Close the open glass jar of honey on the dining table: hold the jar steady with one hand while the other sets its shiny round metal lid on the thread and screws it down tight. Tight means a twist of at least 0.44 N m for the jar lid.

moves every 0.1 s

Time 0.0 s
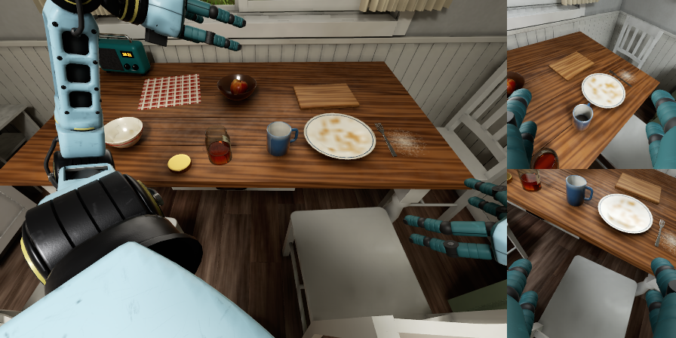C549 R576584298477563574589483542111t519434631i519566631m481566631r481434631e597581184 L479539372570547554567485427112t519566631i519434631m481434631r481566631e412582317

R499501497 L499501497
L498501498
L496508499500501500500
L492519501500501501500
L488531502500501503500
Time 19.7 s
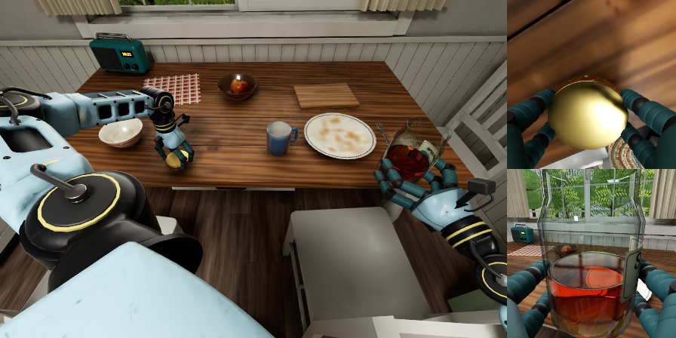C549 R572587326475499597597500525072t519455631i519544631m481544631r481456631e583600193 L434636383500600500587500451059t519534630i519459631m481458631r481536631e400553313

L526463486500476500500
L537463483500475500500e513503516
L545464479499474500500e516503519
L550465478499474500500e521504526
L553466476499474500500
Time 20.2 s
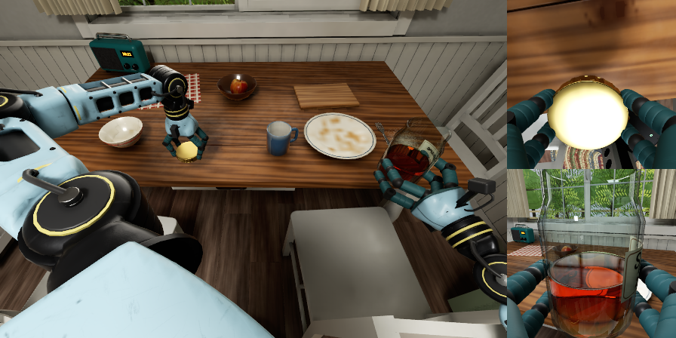C549 R572587326475499597597500525072t519455631i519544631m481544631r481456631e583600193 L448622377500600501598500482059t519534630i519459631m481458631r481536631e399553312

L554466476500474500500
L555466476500475500500
L554467475499475500500
L554467475499475499500
L554466475499475499500
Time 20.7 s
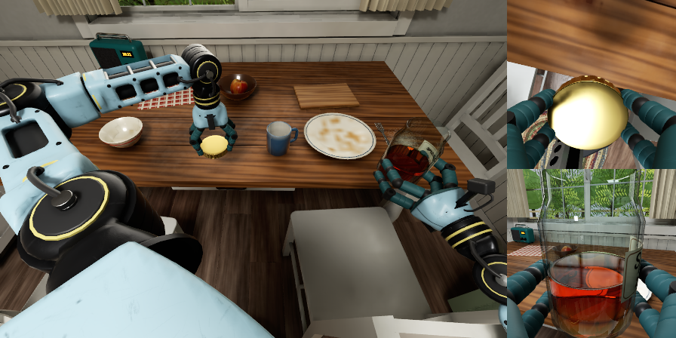C549 R572587326475499597597500525072t519455631i519544631m481544631r481456631e583600193 L473607367499600500597501523059t519534630i519459631m481458631r481536631e405552319

L555466476500475499500
L555466476500475500500
L555466476500474500500
L554466475499474499500e560485535
L554466475499474499500
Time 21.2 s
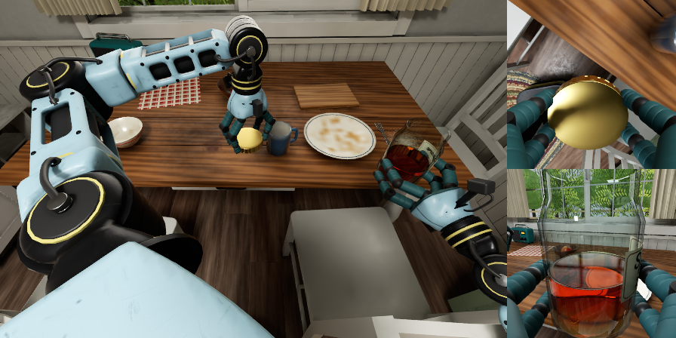C549 R572587326475499597597500525072t519455631i519544631m481544631r481456631e583600193 L496592357499600500582501557059t519534630i519459631m481458631r481536631e419549331

L553466476500475499500
L554466476500475500500
L554466475500475500500
L554466475500474499500
L554466475500474499500
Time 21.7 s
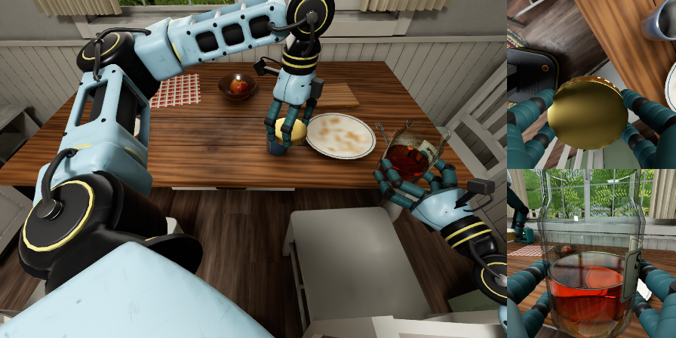C549 R572587326475499597597500525072t519455631i519544631m481544631r481456631e583600193 L517579349499600500559501580059t519534630i519459631m481458631r481536631e441541338

L554466475500474499500
L554466474500475499500
L554467474500475499500e574474488
L553469474500474499500e572471481
L551471475500473499500e570473475
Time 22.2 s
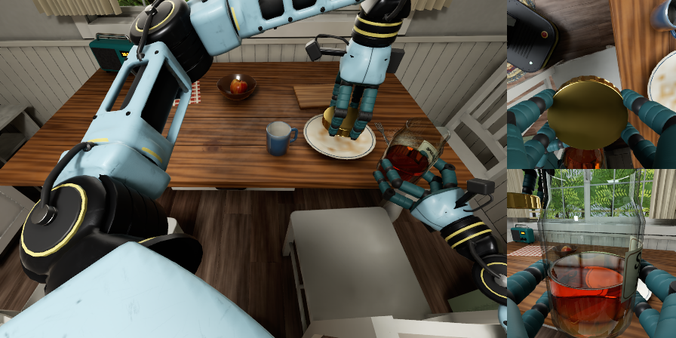C549 R572587326475499597597500525072t519455631i519544631m481544631r481456631e583600193 L542564338499600499522501598059t519534630i519459631m481458631r481536631e465531336

L548476476500471499500
L545482477501469499500
L541490477501467499500
L537497477501466499500
L531501479501468499500
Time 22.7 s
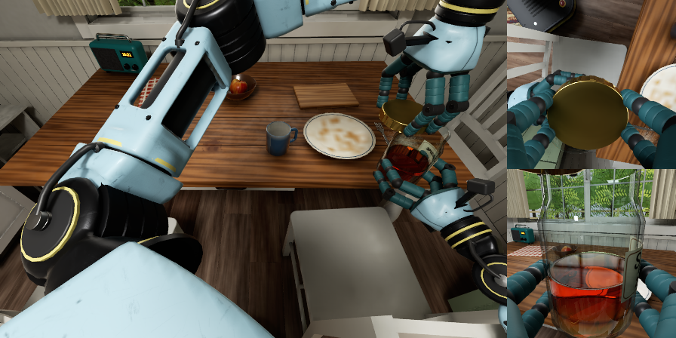C549 R572587326475499597597500525072t519455631i519544631m481544631r481456631e583600193 L562556329498600499476500597059t519534630i519459631m481458631r481536631e484523326

L526503481501472500500
L518504484502479500500
L511505485502486500500i501551481m501551482r501452479
L503505487501493500500i501551481m501551482r501452479
Li501551481m501551482r501452479
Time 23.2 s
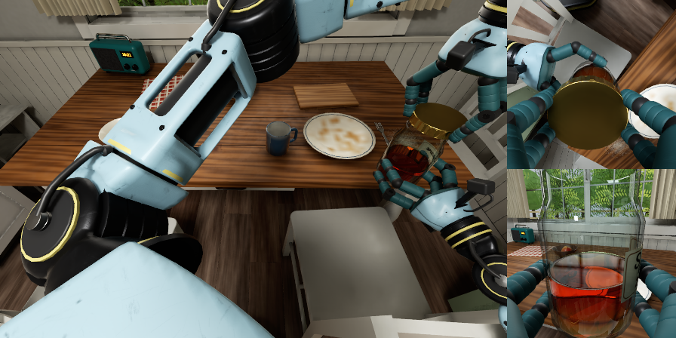C549 R572587326475499597597500525072t519455631i519544631m481544631r481456631e582600193 L571556325499600500446500584059t519534630i519459631m481458631r481535631e493522320

Li501551481m501551482r501452479
Li501551481m501551482r501452479
L495505488i501551481m501551482r501452479
Li502551481m502551482r501452479
Li502551481m502551482r501452479
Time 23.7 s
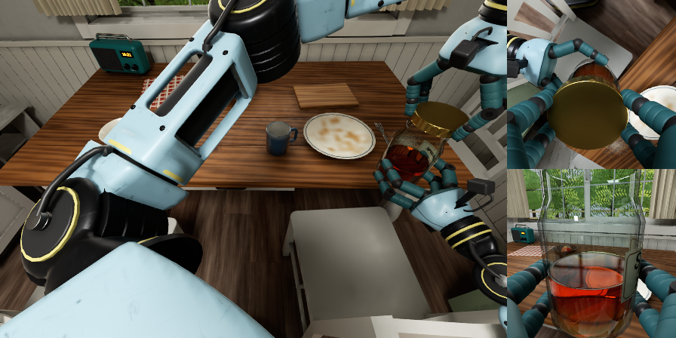C549 R572587326475499597597500525072t519455631i519544631m481544631r481456631e583600193 L572556326500600499444501583059t519534630i519459631m481458631r481535631e493522319

L494506487i502551481m502551482r502452479
Li502551481m502551482r502452479
L494507486i502551481m502551482r502452479
L494509487i502551481m502551482r502452479
L493511488i502551481m502551482r502452479
L492515489i502551481m502551482r502452479
L492518490i502551481m502551482r502452479
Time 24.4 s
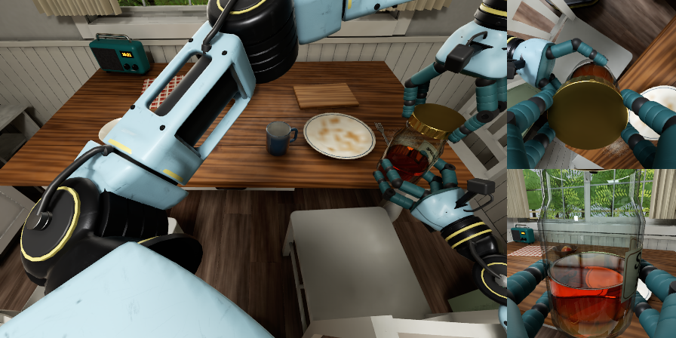C549 R572587326475499597597500525072t519455631i519544631m481544631r481456631e583600193 L571558326500600499444501583059t519534630i519459631m481458631r481535631e492522320

L492518489501504501500i502551481m502551482r502452479
L494517488i502551481m502551482r502452479
L495514488i502551481m502551482r502452479
L495512488i502551481m502551482r502452479
L495509488501506501500i502551481m502551482r502452479
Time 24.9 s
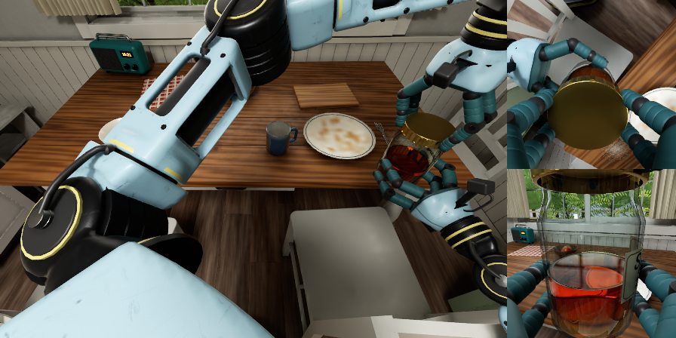C549 R572587326475499597597500525072t518455631i519544631m481544631r481456631e583600193 L571562327500600499444501583059t519534630i519459631m481458631r481536631e491524322

L494506488501508501500i502551481m502551482r502452479
L495505489500514501500i502551481m502551482r502452479
L495505489500522502500i502551481m502551482r502452479
L496506489500538502500i502551481m502551482r502452479
L496506488500554502500i502551481m502551482r502452479
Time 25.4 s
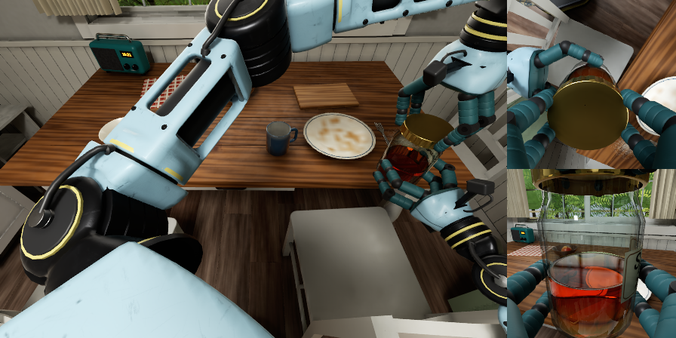C549 R572587326475499597597500525072t518455631i519544631m481544631r481456631e583600193 L571563327500600499461501592059t519534630i519459631m481458631r481536631e491525322

L496506488500565501500i502551481m502551482r502452479
L496506487500570501500i502551481m502551482r502452479
L496505487500571501500i502551481m502551482r502452479
L497505487500571501500i502551481m502551482r502452479
L497506486500571501500i502550481m502551482r502452479
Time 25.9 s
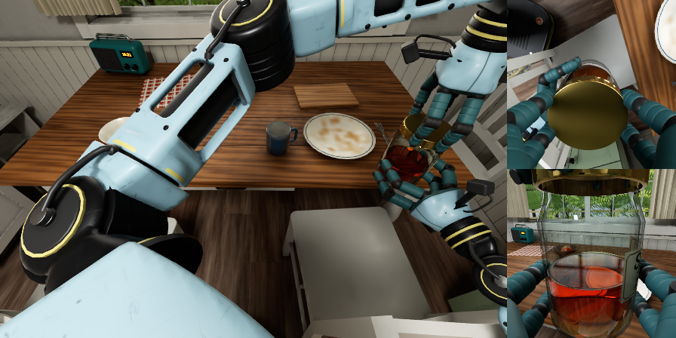C549 R572587326475499597597500525072t518455631i519544631m481544631r481456631e583600193 L572563327500600500541500591058t520534630i519459631m481458631r481536631e493527322

L497506486500572501500i502551481m502551482r502452479
L496505485500572502500i502551481m502551482r502452479
L496505485500572502500i502550481m503551482r502452479
L496505485500571501500i503550481m503551482r502452479
L495505485500571501500i503550481m503551482r502452479
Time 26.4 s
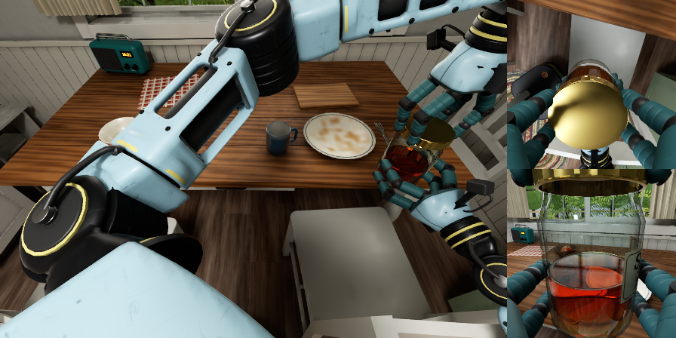C549 R572587326475499597597500525072t518455631i519544631m481544631r481456631e583600193 L573563327500600500600501508058t520534630i519459631m481458631r481536631e494528322

L494505485501572501500i503550481m503551482r503452479
L494505485501572501500i503550481m503551482r503452479
L494505485500571501500i503550481m503551482r503452479
L494505486500571501500i503550481m503551482r503452479
L494505486500571501500i503550481m503551482r503452479
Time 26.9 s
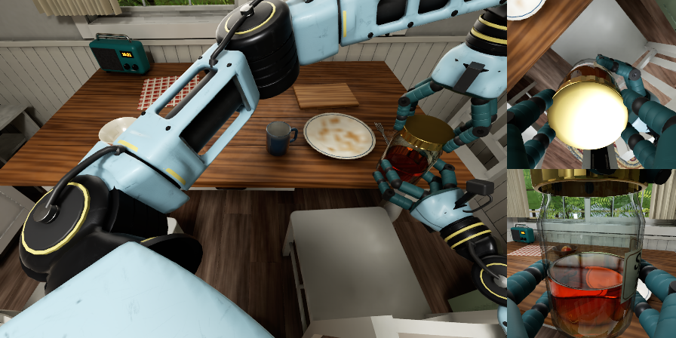C549 R572587326475499597597499525072t518455631i519544631m481544631r481456631e583600193 L572563326500600500570500429059t520534630i519459631m481458631r481536631e494529323

L494504487500571501500t498469490i503550481m503551482r503452479
L494504488500571501500i503550481m503551482r503452479
L493504488500567501500i503551481m503551482r503452479
L494504488500550501500i503551481m503551482r503452479
L494504488i503551481m503551482r503452479
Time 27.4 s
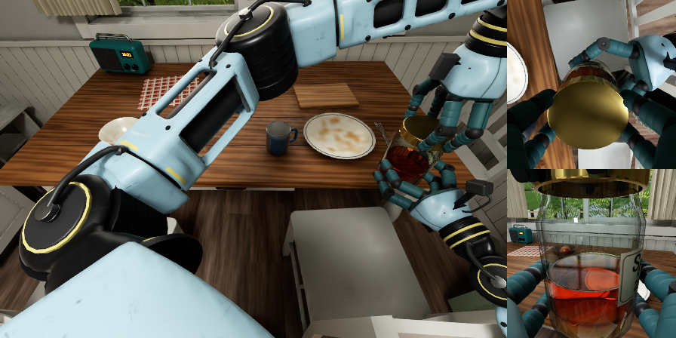C549 R572587326476499597597499524071t518455631i519543631m481542631r481456631e583600193 L572563325500600500480500402059t519534630i519459631m481458631r481536631e494531323

Rt500536494i499451484m500451484r500551483 Li503550481m503550482r503452479
Li503550481m503550482r503452479
L495504490501509500500i503550481m503550482r503452479
Li503550481m503550482r503452479
Li503550481m503550482r503452479
